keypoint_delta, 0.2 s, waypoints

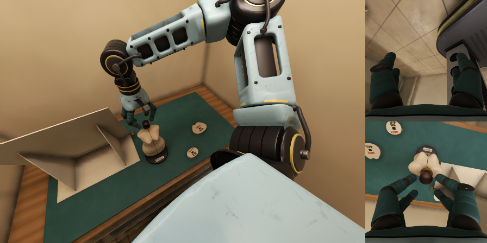R -151 350 300, 0 100 0, -75 0 -66, 35, tips 19 -26 131, 19 26 131, -19 25 131, -19 -26 131. L -109 974 -374, 39 90 -20, 8 19 98, 112, tips 19 66 131, 19 -66 131, -19 -66 131, -19 66 131. Base. Head -46 50. Camera 1479, 0 77 64, 100 0 0

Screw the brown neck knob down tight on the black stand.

R493500489467499513533499487t500500500i500500500m500500500r500500500 L500500500500500500499500500 B500500500
